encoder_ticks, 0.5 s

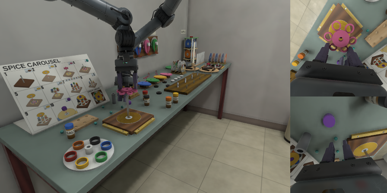R joints 53 34 -101 88 -45 -11 40, 352 -102 831, -10 33 -94, -99 -8 8, 28. L joints 75 -4 -117 102 -71 -16 139, 244 -31 940, -5 7 -100, 85 52 -1, 57. Torso joints 592. Base. Camera -257 527 1164, 55 -76 -35, -81 -58 -3
2651,2438,901,3054,1533,1918,2507,28,2898,1999,718,3213,1241,1862,3625,57,592,0,0,2048

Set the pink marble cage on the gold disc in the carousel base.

2677,2386,859,3041,1504,1839,2446,28,2898,2000,718,3213,1241,1862,3625,47,592,0,0,2048
